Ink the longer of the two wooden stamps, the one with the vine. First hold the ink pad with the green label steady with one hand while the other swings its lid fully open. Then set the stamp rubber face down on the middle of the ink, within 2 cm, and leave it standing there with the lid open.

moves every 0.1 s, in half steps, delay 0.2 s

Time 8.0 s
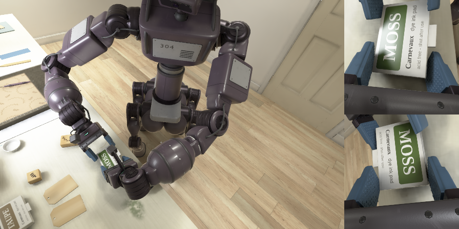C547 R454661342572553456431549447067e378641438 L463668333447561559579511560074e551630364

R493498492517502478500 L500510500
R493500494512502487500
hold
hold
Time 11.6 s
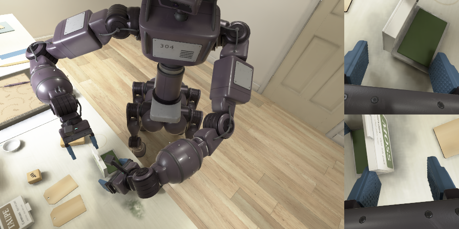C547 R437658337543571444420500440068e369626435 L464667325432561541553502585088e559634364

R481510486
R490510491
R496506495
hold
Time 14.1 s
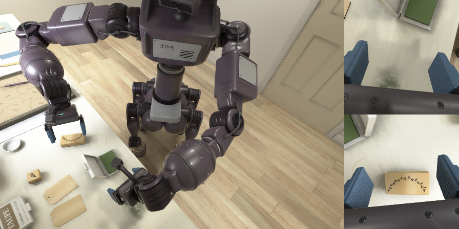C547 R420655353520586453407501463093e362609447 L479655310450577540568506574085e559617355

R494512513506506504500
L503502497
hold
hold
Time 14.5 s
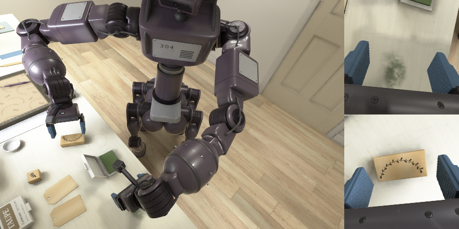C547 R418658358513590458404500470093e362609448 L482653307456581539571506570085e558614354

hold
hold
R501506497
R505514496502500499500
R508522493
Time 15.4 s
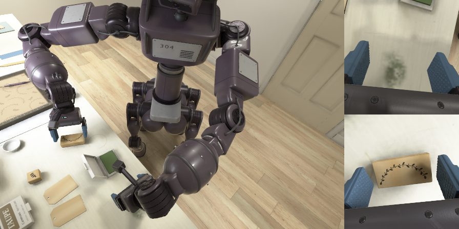C547 R419665356512591459404500471093e363614446 L482653306456581539571506570085e558614354

R502518499
hold
R500504500
hold
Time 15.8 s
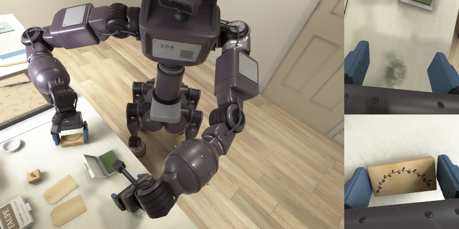C547 R419668356512590458404500471093e364617446 L482653306456581539571506570085e558614354

R500500500499500498477
hold
hold
hold
hold
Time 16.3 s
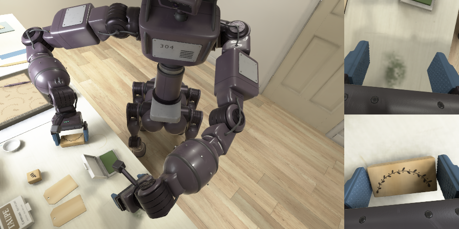C547 R419668356513590458404500471086e364617447 L482653306456581539571506570085e558614354

hold
R500496500
R502486499
R505470496
R507452495
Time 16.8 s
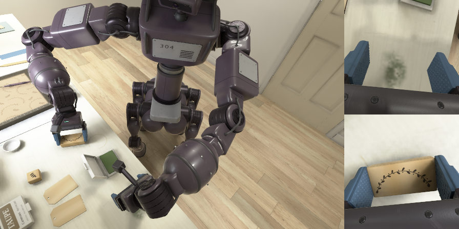C547 R420666356513590458404500471085e364616447 L482653306456581539571505570085e558614354

R507448497
R507458497
R504476498
hold
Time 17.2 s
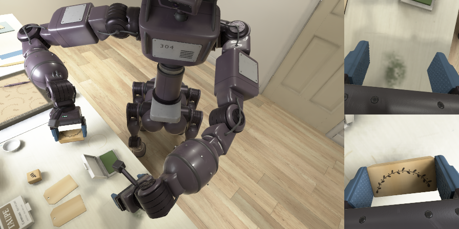C547 R421657355513590458404500471085e363612444 L482653306456581539571506570085e558614354

hold
hold
R506500498500506500500
R513500495500512500500
R527498491500524500500
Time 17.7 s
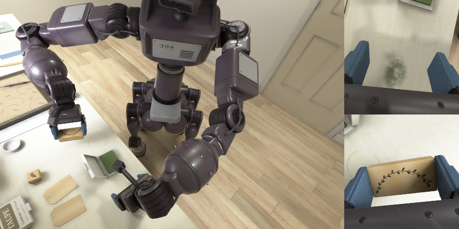C547 R422657355512590458404500473085e363612444 L482653306456581539571506570085e558614354

R537498489500534500500
R550498486500548500500
R560498482500558500500
R569498479502564499500
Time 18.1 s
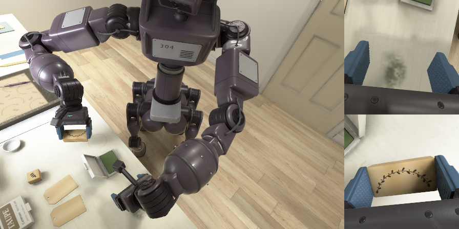C547 R428656353502590456400500495085e367622436 L482653306456581539571506570085e558614354

R571498478502566499500e570568392
R573498477500566500500e565534379
R573498473500566500500e566510374 Le501492497
R572504464500562500500e571504383
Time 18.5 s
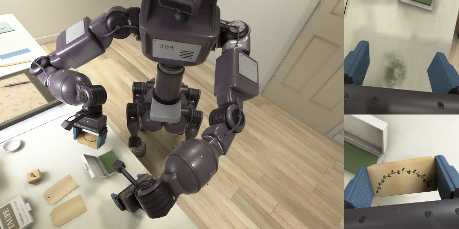C547 R442656349483590460408500540085e381635415 L481653306456581539571506570085e558614354

R567508458500556500500e574498395
R556520456502546499500e562492414
R542526455502534499500e546484432
R521532468499520498500e518478460
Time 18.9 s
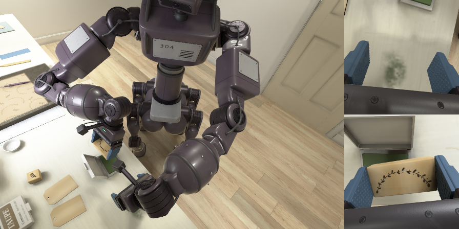C547 R457659339467590471434499575085e395635393 L482654306456581539571505570085e559613354

R505534485e497476482
R497528497e489480494
R498518501e492486497
R500508500
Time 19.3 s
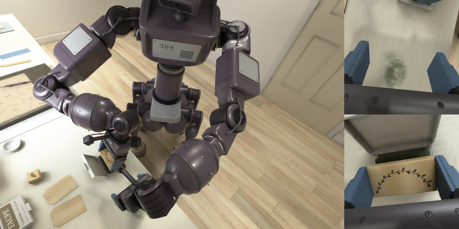C547 R459664336466590473438500578085e397631387 L482653306456581539571506570085e559613354

hold
hold
hold
R498506501502500499510
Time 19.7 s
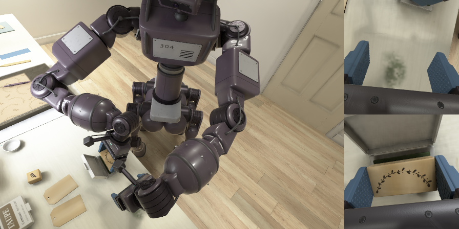C547 R459664336465590472438500578085e397630387 L482654307456581539571505570085e559613354

hold
hold
hold
hold
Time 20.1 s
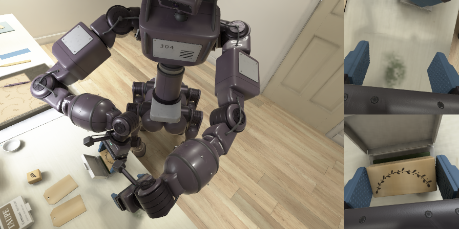C547 R458666336465590473438500579094e396630387 L482654306456581539571505570085e559613354

R503490503e498490494
R506482504e497480488
R512468508e498466479
R515454511e496456474
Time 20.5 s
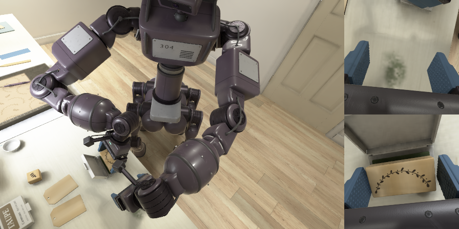C547 R459663337465590473438500578094e396628386 L482654306456581539571505570085e559613354

R511442517e492440469
R499438520e481424473
R474434521e459400491
R451434522e444384510
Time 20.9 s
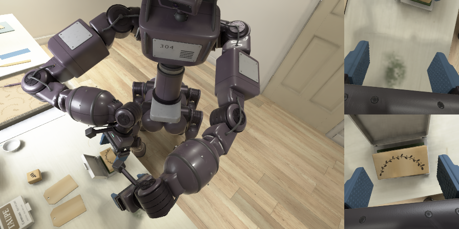C547 R461653340465590473438500578094e394617380 L482654306456581539571505570085e559613354

R442444521e442386521
R449460518e453416528
R466474512e469452524
R479480506
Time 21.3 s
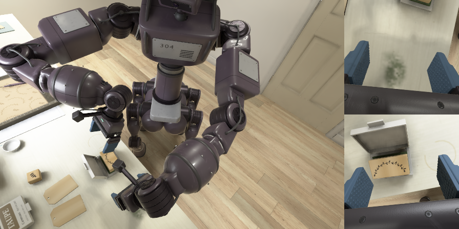C547 R450641344465590473438500578094e384595383 L482654306456581539571505570085e559613354

R491490504
R497498499500500500500
R500502500
hold
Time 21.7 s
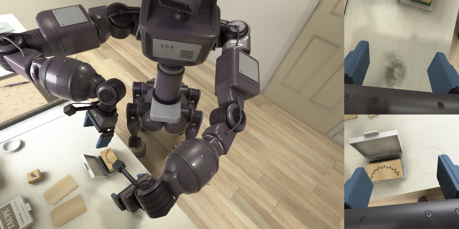C547 R448639345466590473438500578094e382592385 L481654306456581539571505570085e559613354

hold
hold
hold
hold
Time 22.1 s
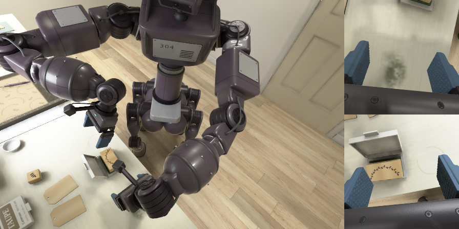C547 R448639345465590473438500578094e382592385 L482653306456581539571506570085e559613354

hold
hold
hold
hold
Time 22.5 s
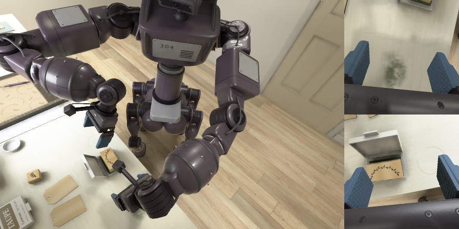C547 R448639345465590473438500578094e382592385 L482653306456581539571506570085e559613354

hold
hold
hold
hold
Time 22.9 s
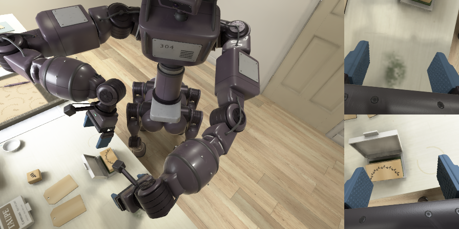C547 R448639345465590473438500578094e382592385 L482653306456581539571506570085e559613354

done
